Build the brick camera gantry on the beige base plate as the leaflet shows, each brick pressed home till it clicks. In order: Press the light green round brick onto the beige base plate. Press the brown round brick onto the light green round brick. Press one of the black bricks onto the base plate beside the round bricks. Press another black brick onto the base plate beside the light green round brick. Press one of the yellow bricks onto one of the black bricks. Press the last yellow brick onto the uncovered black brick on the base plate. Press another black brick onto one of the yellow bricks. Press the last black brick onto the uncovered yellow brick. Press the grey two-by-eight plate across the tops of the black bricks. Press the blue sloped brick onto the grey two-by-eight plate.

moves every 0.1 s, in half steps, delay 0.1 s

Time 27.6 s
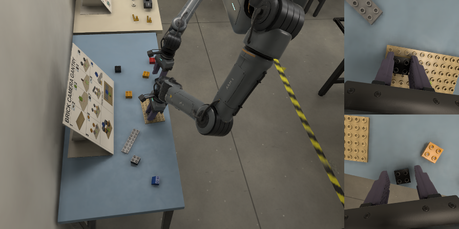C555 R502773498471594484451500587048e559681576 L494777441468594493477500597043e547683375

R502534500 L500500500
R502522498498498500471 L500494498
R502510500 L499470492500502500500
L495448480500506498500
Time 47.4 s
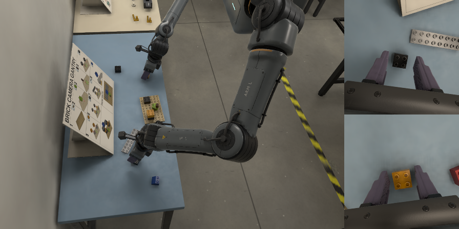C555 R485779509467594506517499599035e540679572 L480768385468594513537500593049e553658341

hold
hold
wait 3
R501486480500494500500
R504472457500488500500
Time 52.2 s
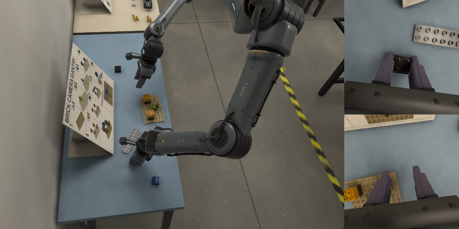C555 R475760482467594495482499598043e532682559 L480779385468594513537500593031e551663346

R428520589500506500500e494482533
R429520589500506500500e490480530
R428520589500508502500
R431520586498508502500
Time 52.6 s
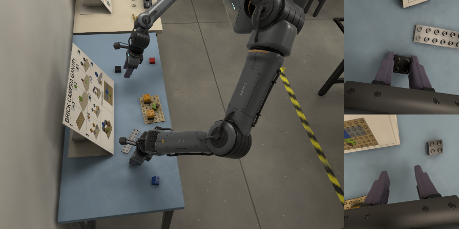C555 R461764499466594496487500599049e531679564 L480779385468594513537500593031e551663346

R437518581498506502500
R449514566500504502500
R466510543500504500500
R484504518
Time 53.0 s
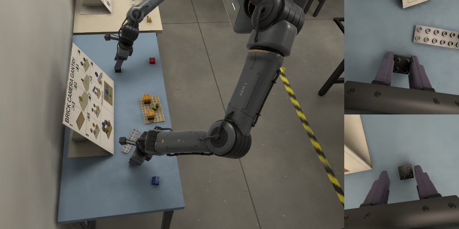C555 R448768516465594497492500600049e527675568 L480779385468594513537500593031e551663346

R497502505
hold
hold
L505486522500494500500
L510470545500486498500
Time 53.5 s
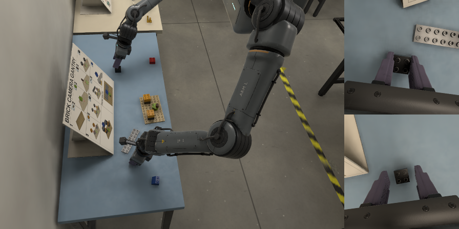C555 R447768517465594497492500600049e526675568 L480778386468594513537500593031e552663346

L518468572500478498500
L523470594500472498500
L527472605500468498500
L525472606500466498500
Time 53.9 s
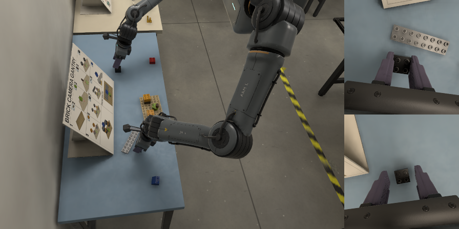C555 R447768517465594497492500600049e526675568 L485771403468594507519500598031e552667349

L524472604498468500500
L524474604498468500500
L524474604500468502500
L523476596500470502500
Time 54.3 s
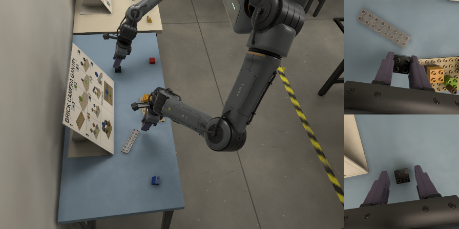C555 R447768517465594497492500600049e526675568 L490766423467594499497500600031e552675358

L518482570500478502500
L510490543500486500500
L505500522500492500500
L504510512
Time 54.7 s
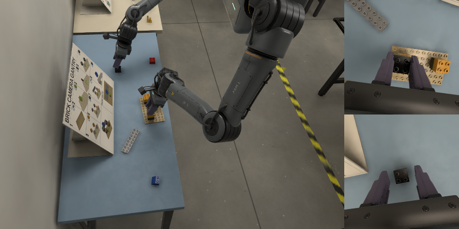C555 R447768517465594497492500600049e526675568 L494762440467594493479500598031e552682370

L501512506
L500510502
L500506500500500500500
hold
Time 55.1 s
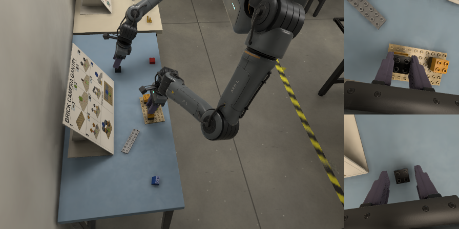C555 R447768517465594497492500600049e526675568 L495764441467594493478500598031e551682371

hold
L498504498
L498510498
L498510500
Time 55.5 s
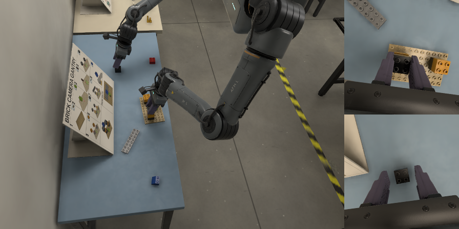C555 R447768517465594497492500600049e526675568 L494765441467594493478500598031e551682371

L500510500
L500510500
L500510500
L500510500
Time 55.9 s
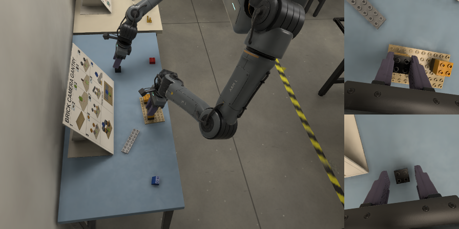C555 R447768517465594497492500600049e526675568 L494767441467594493478500598031e550682371

L502512500
L502514500
L502514498
hold
hold
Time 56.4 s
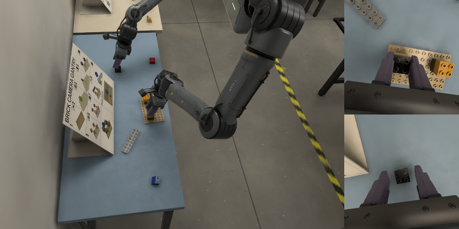C555 R447768517465594497492500600049e526675568 L494768441467594493478500598031e549682371

R500512500500498500500 L502508500500500500514
R502524500 L500502500500498500512
R502534498500498502500
R501540496500496502500 L500500500500500500500
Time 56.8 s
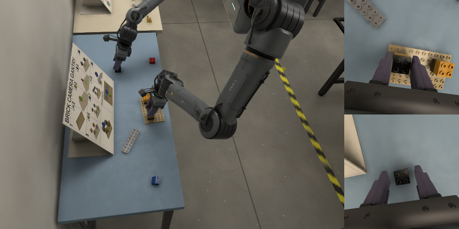C555 R447773516465593497491500600049e526676566 L494768441467594492477500597045e549682371

R502534498
R500522498500498500471 L500494500
R500510500 L498472498500498500500e520506497
L495448493504492497500e536512499
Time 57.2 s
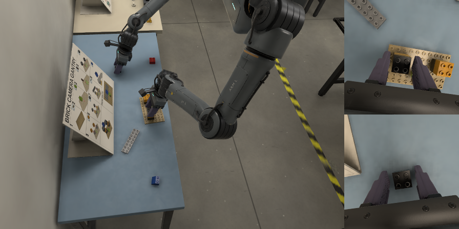C555 R447779516465593496489500599042e525677563 L494765441467594492477500597043e551683371

L484450470509474493500e546520510
L468466446514458488506e546526526
L461496435518448485500e536526541
L462522433518444483500e523522547
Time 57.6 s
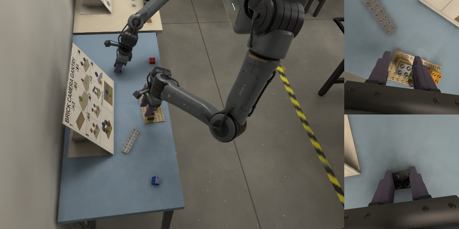C555 R448778516465593496489500599031e525677563 L488758431476597495450493586043e561687376

L465534434516442482500
L463536435512442482500
L461536435510444483500
L463534438508448483500
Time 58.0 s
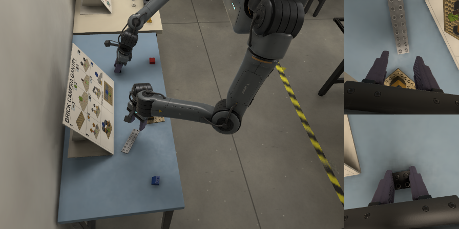C555 R448778516464593496489500599031e525677563 L479766416492600498417495555049e559690386

L473526453504460487500
L484516470503472492500
L492508485501486496500
hold
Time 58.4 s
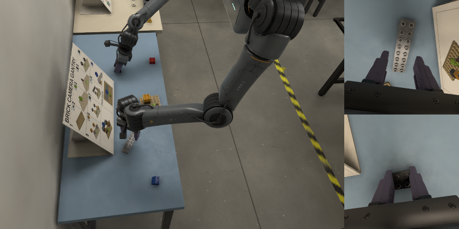C555 R448778516464593496489500599031e525677563 L475770409501600501406500535049e552689389

hold
L500500500
R502498498
R509482489
R519464477500498500500
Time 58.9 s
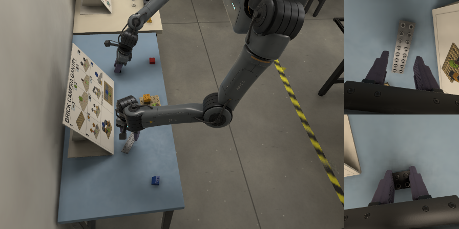C555 R448778515465593496489500599031e526677564 L475770409500600500406500535049e552689389

R538462454
R555468430500496500500e524514499
R563476419500494500500
R565480416500494500500
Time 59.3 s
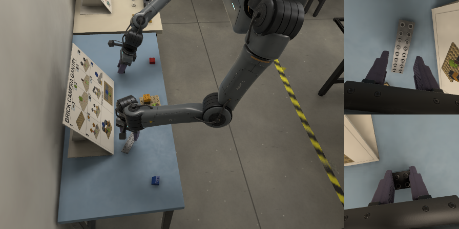C555 R457770503464593495486500599031e530679565 L475770409500600500407500536049e552689389

R563480417500496500500
R563482417500496500500
R565482416500494500500
R565480418500494500500
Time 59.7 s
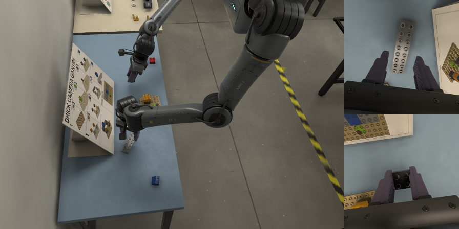C555 R472766485464593494482500598031e532682560 L475770409500600500407500536049e552689389

R564482420500494500500
R557484428500496500500
R541488446
R526494466500498500500
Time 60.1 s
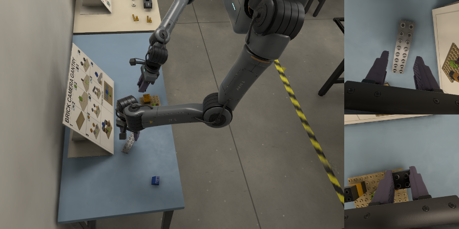C555 R485762468465593493479500598031e532685553 L475770409500600500407500536049e553689389

R514502482
R507510491 L500500500
R503514495
R502512500
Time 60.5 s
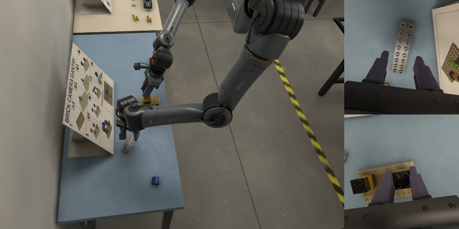C555 R488763464465593493478499598031e531685551 L475770409500600500407500536049e553689389

hold
hold
R498500500
hold
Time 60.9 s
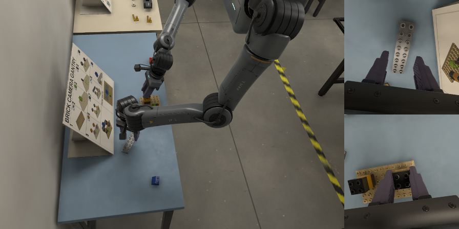C555 R488764464465593493478500598031e531685551 L475770409500600500407500536049e553689389

hold
R502504500500498498500
R502508500
R502510500
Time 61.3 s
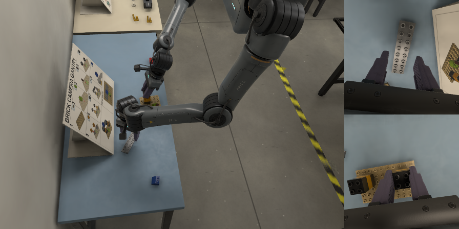C555 R488765464465594492477500597031e531685550 L475770409500600500407500536049e553689389

R502510500
R500510500
R498510500
R500510500
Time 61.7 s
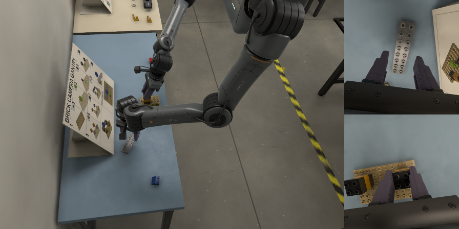C555 R488767464466594492477500597031e531685550 L475770409500600500407500536049e553689389

R500512502e504502499
R502516502e504504499
R502514502
hold
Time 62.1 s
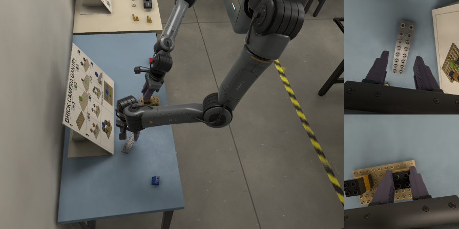C555 R488767464465593492477500597031e532686550 L475770409500600500407500536049e553690389

R503514504
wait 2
R500508502500500500514 L500512500
R500502500500500500512 L500526498
L502536498
L500540500498498502500
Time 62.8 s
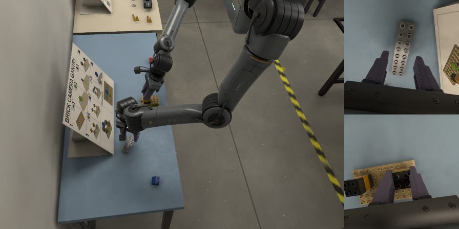C555 R488767464465593492477500597031e531686550 L475774409500600500406500535049e551689388

R500500500 L500532500
R500494500 L500522500500500500471
R500474502 L500512500
R503452508
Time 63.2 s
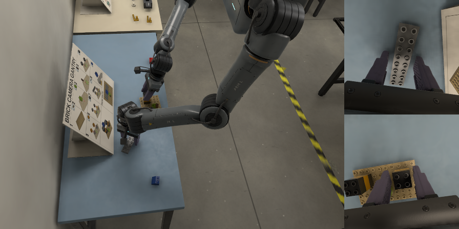C555 R488766464465593492477500597043e532686551 L475781409500600500406500535049e550688387

R513436524498498498500
R524432545495498495517
R536448568495500493500
R542468581493500493500 L500500500
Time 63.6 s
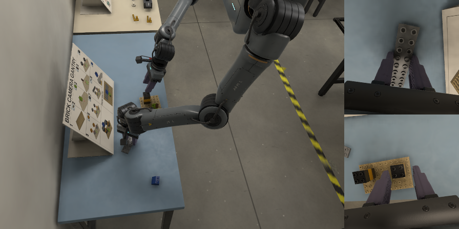C555 R492752471468594489477503597043e543686561 L475781409500600500406500535031e550688387

R544482585491498493500e568476579
R542490581493498495500e557466577
R533494562495498495500e537468560
R522496539495498497500e520476540
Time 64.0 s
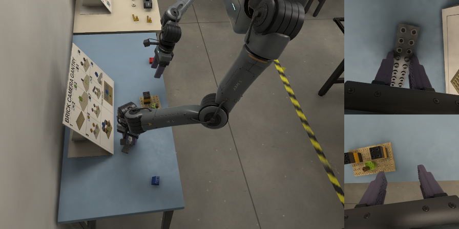C555 R501748489472595483476510597060e555679577 L475781409500600500406500535031e549688387

R511500519498500498500
hold
hold
hold
